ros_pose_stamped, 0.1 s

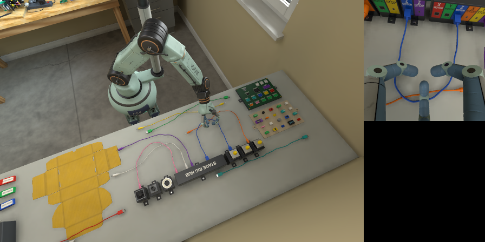R 390 367 76, 63 -2 -78, -34 -91 -25, 25, tips 0 -21 132, 18 10 132, -18 10 132. Base. Camera 742 89 1019, -42 13 -90, 38 92 -4
pose: {position: {x: 0.3899, y: 0.3666, z: 0.0759}, orientation: {x: -0.919, y: 0.208, z: -0.328, w: 0.063}}
gripper: {position: 0.0254}
thumb: {thumb_x: 0.0000, thumb_y: -0.0208, thumb_z: 0.1323}
index: {index_x: 0.0177, index_y: 0.0105, index_z: 0.1324}
middle: {middle_x: -0.0181, middle_y: 0.0101, middle_z: 0.1324}
base: {forward: 0.0000, left: 0.0000, turn_left: 0.000}

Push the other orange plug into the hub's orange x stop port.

pose: {position: {x: 0.3785, y: 0.3504, z: 0.0736}, orientation: {x: -0.909, y: 0.249, z: -0.335, w: -0.006}}
index: {index_x: 0.0183, index_y: 0.0108, index_z: 0.1325}
middle: {middle_x: -0.0182, middle_y: 0.0102, middle_z: 0.1323}
